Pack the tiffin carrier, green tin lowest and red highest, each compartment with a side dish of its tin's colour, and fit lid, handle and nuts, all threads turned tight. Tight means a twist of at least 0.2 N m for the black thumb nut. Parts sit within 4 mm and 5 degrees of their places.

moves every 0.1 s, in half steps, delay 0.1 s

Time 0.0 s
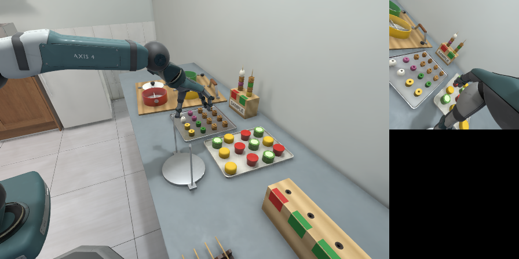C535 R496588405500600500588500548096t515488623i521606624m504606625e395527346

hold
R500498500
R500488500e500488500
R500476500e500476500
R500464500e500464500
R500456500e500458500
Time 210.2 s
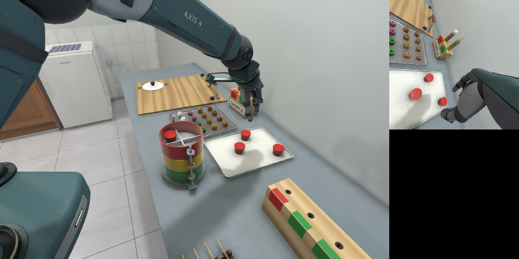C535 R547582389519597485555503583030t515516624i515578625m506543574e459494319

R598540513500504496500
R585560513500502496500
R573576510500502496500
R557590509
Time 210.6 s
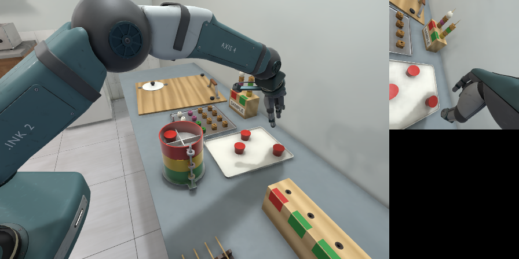C535 R566592391520596483557502582030t515516624i515578625m506543574e472511325

R539596504
R523588502
R512572502501500498500
R504550501
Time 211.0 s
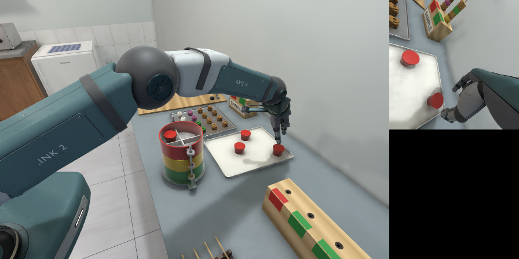C535 R574610392521596483558502582030t515516624i515578625m506543574e480528328

R500532500
R499514502
hold
R500500500
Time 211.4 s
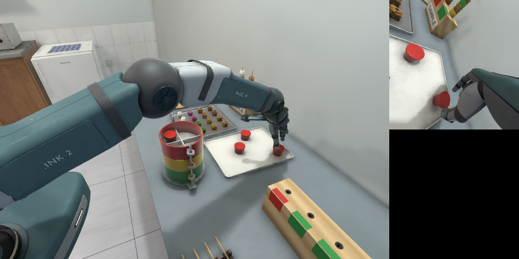C535 R574616393521596483558502582030t515516624i515578625m506543574e481533329

hold
hold
R500506500
R499514502
R500522500
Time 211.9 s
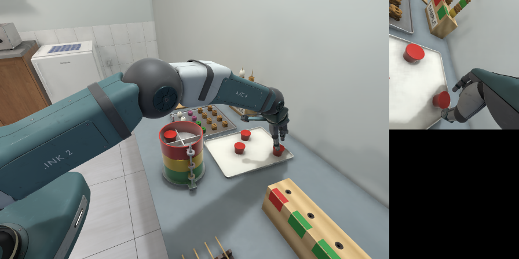C535 R574617392521596483558502582030t515516624i515578625m506543574e481533329

R500522500
R500520500
R500516500
R500510500
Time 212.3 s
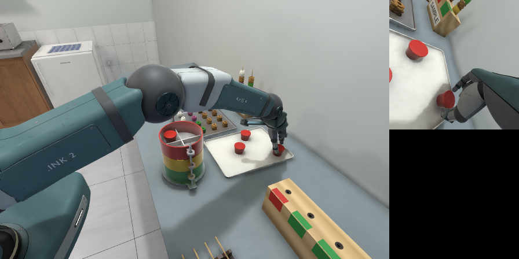C535 R574621393521596483558502582030t515516624i515578625m506543574e482536330

hold
hold
Rt500506500i500495500
hold
hold
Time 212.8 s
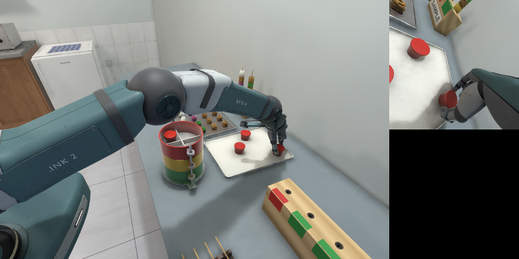C535 R574622393521596483558502582029t515516624i515578625m506543574e482537330

Rt500504500i500496500
Rt500502500i500498500
Ri500497500m500500498
Rt500503499i500496499m500500497
Rm500500497
Rt501504499m500500497
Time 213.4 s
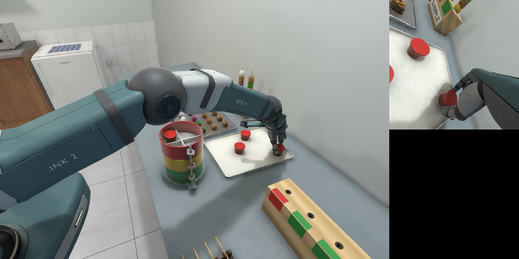C535 R574622393521596483558502582023t515521625i515574625m506543573e482537330

hold
hold
R500484500
R500464500
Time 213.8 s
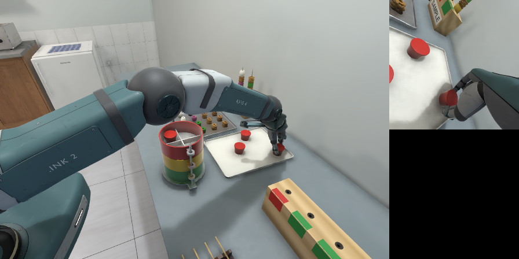C535 R574622393521596483558502582022t515521624i515573625m506543570e482537330

R496436499
R493414497
R485398494500498500500
R475396493
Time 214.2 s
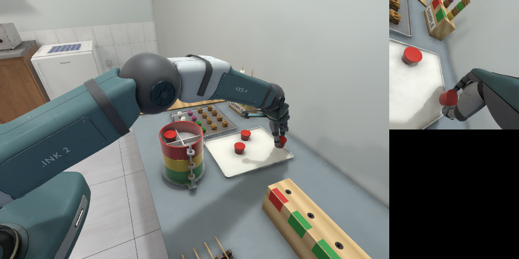C535 R574611393522596483558501582022t515521624i515573625m506543570e480529329

R461400490500498500500
R448410485
R433422479499496502500t499503500i501497500
R421434477499496502500
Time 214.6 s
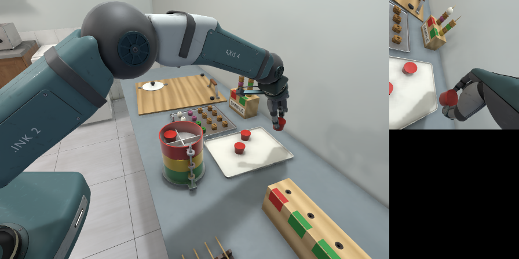C535 R566590391522596484556501583022t515521624i515573625m506543570e473511325

R411450475499494502500
R403464474499494502500
R399478473499492502500
R397490472499492502500
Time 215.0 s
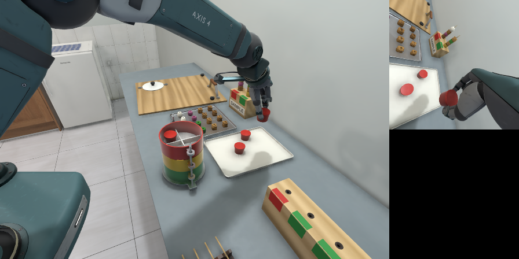C535 R548579386523596484553501585022t514521624i516573625m506543570e459494318

R395496471499492502500
R395500471499492502500
R395500473499490502500
R395502473499490502500
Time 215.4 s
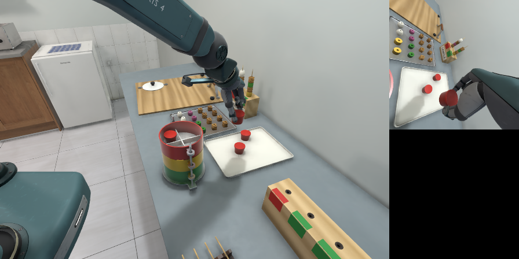C535 R527577380524596486548501588022t514521624i516573625m506543570e445482310

R397502474499490502500
R401502473499490502500
R412504478499490502500
R430508482499492502500
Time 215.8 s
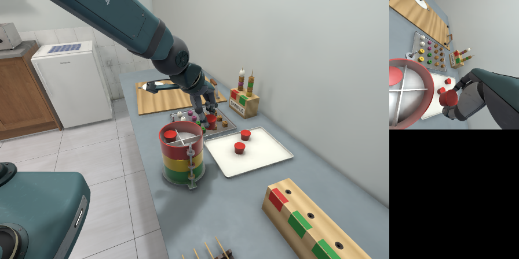C535 R506578374525596487542501591022t514521624i516573625m506543570e432476302

R457512490500494500500
R479516499
R493512502
R497506501499500502500
